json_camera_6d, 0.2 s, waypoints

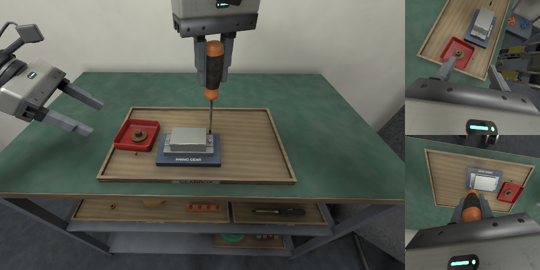R 17 -105 309, 0 69 72, -94 24 -23, 29. L -234 -39 367, 65 45 61, 16 71 -68, 75. Base. Head 3 46. Camera 377, 0 -69 -72
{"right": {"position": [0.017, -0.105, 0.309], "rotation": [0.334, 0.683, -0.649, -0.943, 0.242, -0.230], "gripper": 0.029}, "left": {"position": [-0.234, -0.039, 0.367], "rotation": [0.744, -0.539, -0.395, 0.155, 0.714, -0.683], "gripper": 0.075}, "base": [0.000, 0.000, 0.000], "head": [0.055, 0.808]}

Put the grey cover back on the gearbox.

{"right": {"position": [0.018, -0.100, 0.315], "rotation": [0.334, 0.684, -0.649, -0.943, 0.242, -0.230], "gripper": 0.019}, "left": {"position": [-0.233, -0.039, 0.367], "rotation": [0.749, -0.534, -0.391, 0.153, 0.714, -0.683], "gripper": 0.075}, "base": [0.000, 0.000, 0.000], "head": [0.054, 0.808]}
